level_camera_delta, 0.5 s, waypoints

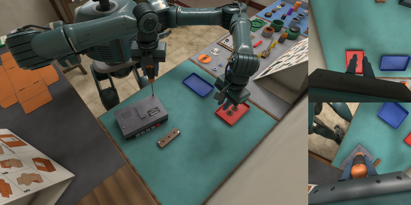R -37 461 449, 0 100 1, 99 0 -11, 31. L 239 566 365, 0 100 0, -47 0 88, 18. Base. Camera 676, -4 83 56, 100 5 0

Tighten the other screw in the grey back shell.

R497504502501631501469 L500500500 B500500500
